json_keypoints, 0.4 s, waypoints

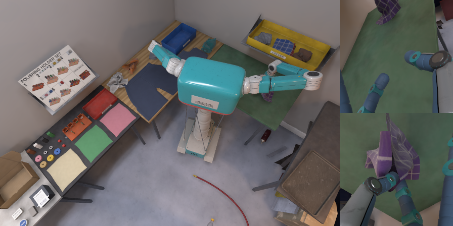R 322 -407 1023, 8 -2 -100, 96 -28 8, 0, tips 0 -5 125, 83 0 119, 0 6 128, -85 0 118. L 294 101 982, 5 -95 -32, -99 -10 13, 32, tips 0 23 123, 95 0 109, 0 -23 124, -95 0 110. Base. Camera -792 -85 2350, 40 22 -89, 35 -93 -8
{"right": {"points": [312.9, -404.8, 1142.4, 312.9, -404.2, 1022.0, 332.1, -409.9, 1023.6], "thumb": [0.0, -5.3, 125.1], "index": [83.0, 0.0, 118.8], "middle": [0.0, 5.7, 127.7], "ring": [-84.9, 0.0, 117.6]}, "left": {"points": [287.2, 214.7, 1021.0, 268.1, 98.7, 985.7, 319.3, 103.8, 979.2], "thumb": [0.0, 22.7, 123.1], "index": [95.3, 0.0, 109.4], "middle": [0.0, -22.5, 123.6], "ring": [-94.9, 0.0, 109.8]}, "base": [0.0, 0.0, 0.000]}

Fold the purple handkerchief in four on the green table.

{"right": {"points": [321.5, -366.9, 1171.1, 317.6, -365.7, 1050.7, 337.0, -370.4, 1051.7], "thumb": [0.0, 16.1, 111.5], "index": [85.5, 0.0, 117.3], "middle": [0.0, -26.4, 107.0], "ring": [-84.8, 0.0, 117.8]}, "left": {"points": [287.3, 214.8, 1020.8, 268.2, 98.8, 985.5, 319.4, 104.0, 978.9], "thumb": [0.0, 22.8, 123.1], "index": [96.6, 0.0, 108.6], "middle": [0.0, -22.6, 123.6], "ring": [-96.1, 0.0, 108.8]}, "base": [0.1, 0.0, 0.000]}
